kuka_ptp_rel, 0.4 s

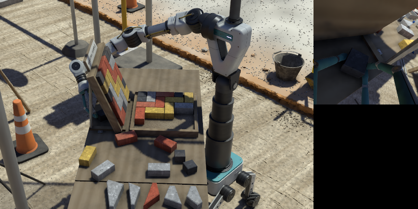R joints 53 58 -72 44 -40 76 155, 606 -385 878, 19 76 -62, 98 -20 6, 31, tips 0 -57 201, 4 1 198, -5 1 198. Torso joints 409. Base. Camera 1722 1172 2288, -58 -58 -58, -71 71 0

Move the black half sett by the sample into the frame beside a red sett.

PTP_REL {A1 1.68, A2 0.87, A3 -0.56, A4 0.42, A5 -1.84, A6 0.07, A7 0.20}
GRIP(31.6)
